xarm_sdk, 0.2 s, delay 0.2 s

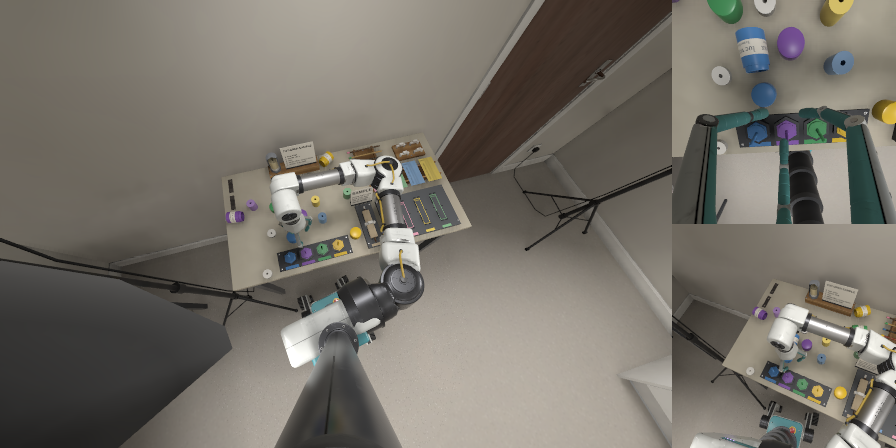R 383 -15 115, 2 0 -100, -69 -72 -2, 54, tips 0 -34 199, 28 16 200, -29 17 200. Camera 49 -28 1016, 33 -15 -93, -42 -91 0
arm.set_servo_cartesian([382.6, -15.3, 114.9, -179.0, -0.9, -43.6])
arm.set_gripper_position(261)
arm.move_thumb(0.0, -33.7, 199.4)
arm.move_index(28.4, 16.1, 199.5)
arm.move_middle(-28.9, 16.7, 199.8)

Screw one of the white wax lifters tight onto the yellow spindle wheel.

arm.set_servo_cartesian([444.9, -129.7, 127.4, -179.6, -0.8, -22.3])
arm.set_gripper_position(264)
arm.move_thumb(0.0, -33.8, 199.4)
arm.move_index(28.7, 16.4, 199.6)
arm.move_middle(-29.4, 17.1, 199.8)
